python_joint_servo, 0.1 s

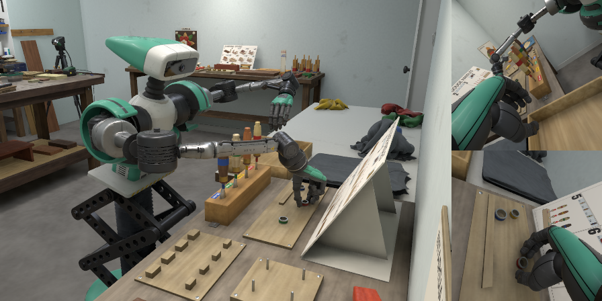R joints 110 29 -96 76 105 -51 -16, 640 -16 24, 0 0 -100, 50 87 0, 28, tips 15 25 125, 24 69 125, 7 68 125, -10 40 66, -21 39 59. L joints 71 91 -42 106 147 -80 -68, 427 291 149, 3 -34 -94, -8 94 -34, 34, tips 15 -22 125, 21 -71 125, 4 -71 126, -12 -72 122, -27 -74 109. Torso joints 136. Base. Camera 901 -1038 524, -43 84 -32, 89 45 0
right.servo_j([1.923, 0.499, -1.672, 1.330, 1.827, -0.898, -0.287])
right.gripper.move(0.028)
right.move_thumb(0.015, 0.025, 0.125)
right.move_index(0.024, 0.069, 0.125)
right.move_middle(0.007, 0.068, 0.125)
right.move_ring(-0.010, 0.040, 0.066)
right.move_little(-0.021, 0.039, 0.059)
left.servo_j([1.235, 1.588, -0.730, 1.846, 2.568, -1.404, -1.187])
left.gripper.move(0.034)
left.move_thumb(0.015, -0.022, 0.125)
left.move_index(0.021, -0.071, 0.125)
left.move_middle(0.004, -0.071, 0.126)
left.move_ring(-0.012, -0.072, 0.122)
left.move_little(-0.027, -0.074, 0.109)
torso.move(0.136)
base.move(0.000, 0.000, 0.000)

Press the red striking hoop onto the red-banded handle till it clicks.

right.gripper.move(0.018)
right.move_thumb(0.015, 0.031, 0.125)
right.move_index(0.024, 0.064, 0.125)
right.move_middle(0.007, 0.062, 0.125)
left.move_index(0.021, -0.072, 0.125)
left.move_little(-0.027, -0.075, 0.109)
